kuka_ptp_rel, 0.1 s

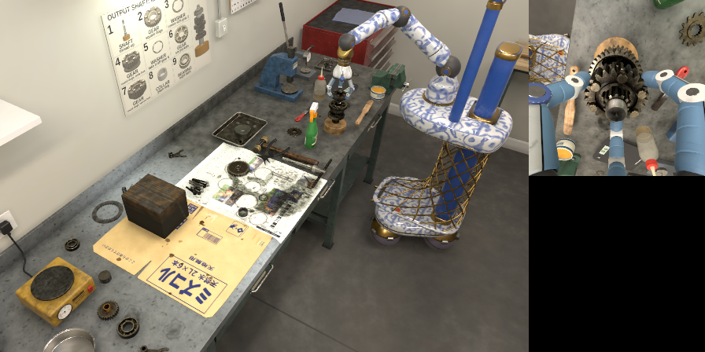R joints -5 50 66 82 137 -73 -102, 440 374 201, -3 8 -100, 99 -11 -4, 65, tips 0 -41 146, 35 20 146, -35 20 146. Torso joints 586. Base. Camera -268 2063 1248, 42 -62 -66, -83 -56 1

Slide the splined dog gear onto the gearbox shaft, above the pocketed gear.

PTP_REL {A1 -0.29, A2 0.22, A3 -0.34, A4 0.09, A5 -0.34, A6 0.22, A7 0.21}
GRIP(50.1)
